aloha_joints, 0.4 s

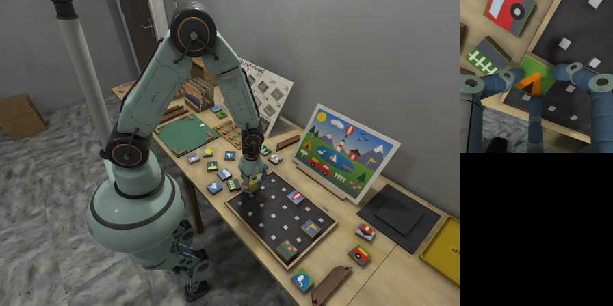R joints 24 26 130 9 18 52, 326 -151 72, 0 0 -100, 10 -99 0, 43, tips 0 -27 146, 28 14 146, -28 14 146. Torso joints 295. Base. Camera -41 -633 805, 37 63 -69, 85 -53 -4
[0.414, 0.457, 2.261, 0.157, 0.319, 0.907, 0.31, 0.000, -0.027, 0.146, 0.028, 0.014, 0.146, -0.028, 0.014, 0.146, 0.295, 0.000, 0.000, 0.000]

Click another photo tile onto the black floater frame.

[0.463, 0.487, 2.245, 0.159, 0.305, 0.856, 0.20, 0.000, -0.022, 0.144, 0.017, 0.010, 0.143, -0.016, 0.009, 0.143, 0.295, 0.000, 0.000, 0.000]
